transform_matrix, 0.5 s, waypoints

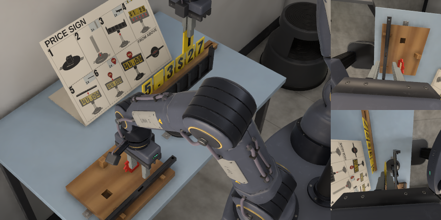R 498 -79 297, 0 0 -100, -100 0 0, 4. L 360 281 143, 0 0 -100, 100 0 0, 34. Base. Camera -99 715 1086, 43 -50 -75, -76 -65 0
right matrix: 0.002 -1.000 -0.001 0.498 -1.000 -0.002 -0.002 -0.079 0.002 0.001 -1.000 0.297; gripper: 0.004
left matrix: -0.003 1.000 -0.001 0.360 1.000 0.003 -0.004 0.281 -0.004 -0.001 -1.000 0.143; gripper: 0.034
base: 0.000 0.000 0.000

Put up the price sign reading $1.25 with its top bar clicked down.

right matrix: 0.003 -1.000 -0.001 0.461 -1.000 -0.003 0.002 0.021 -0.002 0.001 -1.000 0.296; gripper: 0.000
left matrix: -0.003 1.000 0.003 0.359 1.000 0.003 -0.001 0.285 -0.001 0.003 -1.000 0.068
